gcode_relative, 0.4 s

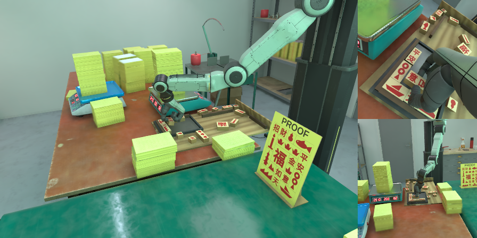R 502 -444 823, 24 -21 -95, -95 12 -27, 13, tips 23 34 129, 23 77 131, 8 54 76, -13 52 68. Base. Camera 1111 614 1439, -48 -76 -44, -83 55 -4

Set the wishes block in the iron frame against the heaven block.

G91 G1 X1.0 Y-0.7 Z-14.1 A0.0 B-0.3 C0.2 S0.0
